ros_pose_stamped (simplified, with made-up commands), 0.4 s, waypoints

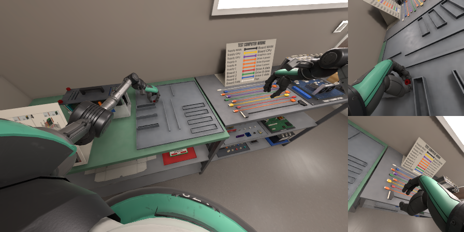R 610 -274 236, 0 -1 -100, 96 27 -1, 28, tips 15 25 124, 24 68 125, 7 68 125, -10 40 66, -21 39 60. L 619 326 23, 0 2 -100, -75 66 1, 13, tips 15 -30 125, 24 -56 126, 6 -61 125, -10 -40 66, -22 -40 59. Base. Head 17 49. Camera 86 22 571, 61 19 -77, 28 -96 -1
right_pose: {position: {x: 0.6096, y: -0.2744, z: 0.2357}, orientation: {x: 0.605, y: 0.796, z: -0.005, w: 0.001}}
right_gripper: {position: 0.0277}
right_thumb: {thumb_x: 0.0149, thumb_y: 0.0255, thumb_z: 0.1240}
right_index: {index_x: 0.0239, index_y: 0.0680, index_z: 0.1253}
right_middle: {middle_x: 0.0066, middle_y: 0.0683, middle_z: 0.1255}
right_ring: {ring_x: -0.0098, ring_y: 0.0400, ring_z: 0.0659}
right_little: {little_x: -0.0214, little_y: 0.0388, little_z: 0.0598}
left_pose: {position: {x: 0.6188, y: 0.3257, z: 0.0231}, orientation: {x: -0.410, y: 0.912, z: 0.007, w: 0.005}}
left_gripper: {position: 0.0131}
left_thumb: {thumb_x: 0.0153, thumb_y: -0.0303, thumb_z: 0.1248}
left_index: {index_x: 0.0242, index_y: -0.0563, index_z: 0.1258}
left_middle: {middle_x: 0.0063, middle_y: -0.0607, middle_z: 0.1249}
left_ring: {ring_x: -0.0101, ring_y: -0.0402, ring_z: 0.0661}
left_little: {little_x: -0.0217, little_y: -0.0395, little_z: 0.0592}
base: {forward: 0.0000, left: 0.0000, turn_left: 0.000}
head: {pan: 0.288, tilt: 0.849}

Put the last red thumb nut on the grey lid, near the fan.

right_pose: {position: {x: 0.6095, y: -0.2744, z: 0.2358}, orientation: {x: 0.605, y: 0.796, z: -0.005, w: 0.002}}
right_thumb: {thumb_x: 0.0151, thumb_y: 0.0250, thumb_z: 0.1240}
right_index: {index_x: 0.0238, index_y: 0.0674, index_z: 0.1252}
right_middle: {middle_x: 0.0066, middle_y: 0.0681, middle_z: 0.1255}
right_ring: {ring_x: -0.0099, ring_y: 0.0400, ring_z: 0.0657}
right_little: {little_x: -0.0210, little_y: 0.0393, little_z: 0.0594}
left_pose: {position: {x: 0.6181, y: 0.3261, z: 0.0396}, orientation: {x: -0.410, y: 0.912, z: 0.008, w: 0.005}}
left_gripper: {position: 0.0000}
left_thumb: {thumb_x: 0.0152, thumb_y: -0.0381, thumb_z: 0.1228}
left_index: {index_x: 0.0233, index_y: -0.0526, index_z: 0.1250}
left_middle: {middle_x: 0.0063, middle_y: -0.0587, middle_z: 0.1239}
left_ring: {ring_x: -0.0101, ring_y: -0.0402, ring_z: 0.0631}
left_little: {little_x: -0.0207, little_y: -0.0395, little_z: 0.0572}
base: {forward: 0.0001, left: -0.0001, turn_left: 0.000}
head: {pan: 0.287, tilt: 0.847}
